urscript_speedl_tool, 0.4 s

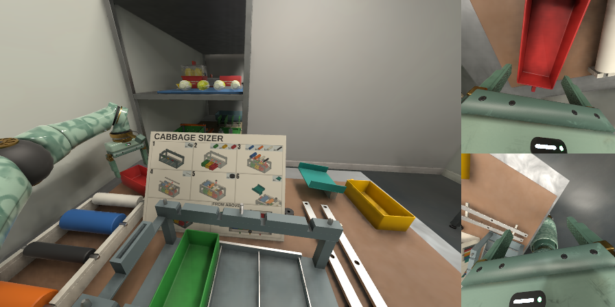R 426 164 35, 0 100 0, 57 0 -82, 110. L -396 316 537, 1 100 0, -51 1 -86, 102. Base. Head 25 25. Camera 395, 0 42 91, 100 0 0

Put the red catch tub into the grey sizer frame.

speedl(in_tool([0.000, 0.000, 0.000, 0.00, 0.00, 0.00]), a=5) # right
rq_move(0) # right
speedl(in_tool([0.000, -0.001, 0.062, 0.00, 0.00, 0.00]), a=5) # left
rq_move(19) # left
set_base([0.000, 0.000, 0.000])
set_head([0.00, 0.00])
